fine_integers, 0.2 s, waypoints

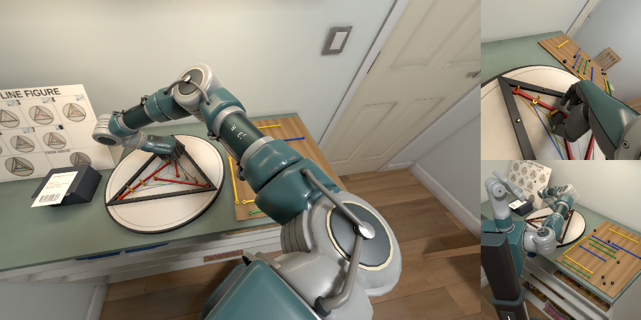R 583 -162 27, -3 -11 -99, -48 -87 11, 10, tips 18 28 107, 18 62 108, 6 44 74, -10 40 66, -22 39 59. Base. Head -45 51. Camera 109 -56 519, 44 -44 -78, -71 -71 0
58261,-16160,2749,29381,-7462,-90,972,1756,2820,10694,1779,6213,10800,606,4372,7404,-992,4038,6600,-2178,3861,5939,0,0,0,-7843,8917

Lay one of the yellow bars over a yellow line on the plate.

58162,-16174,5783,29371,-7466,-87,616,1756,3220,10694,1774,6160,10788,590,4325,7366,-995,4058,6607,-2140,3890,5892,-8,7,-2,-7820,8911
